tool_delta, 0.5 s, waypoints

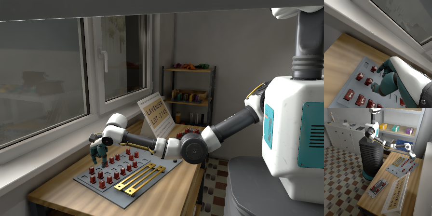R -267 461 807, 0 100 0, -82 0 57, 22, tips 15 21 124, 15 73 126, 7 43 74, -10 41 66, -21 39 59. Base. Camera 544, 0 25 97, 100 -2 0

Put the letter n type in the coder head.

R501499523500500500500t500499500i500500500m500500500r500500499l500500500 B500500500
